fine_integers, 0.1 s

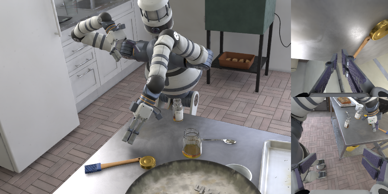R 250 -70 189, 23 70 -68, 97 -22 10, 120. L 649 161 40, 60 -26 -76, 65 71 26, 12. Camera 1453 790 778, -73 -48 -49, -50 86 -9
25043,-6979,18886,-19529,-16321,-9394,11999,64944,16122,3994,9884,22220,2,1246

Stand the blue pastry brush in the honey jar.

25041,-6966,18874,-19532,-16321,-9391,12000,66143,18126,7352,10332,21607,-65,4446
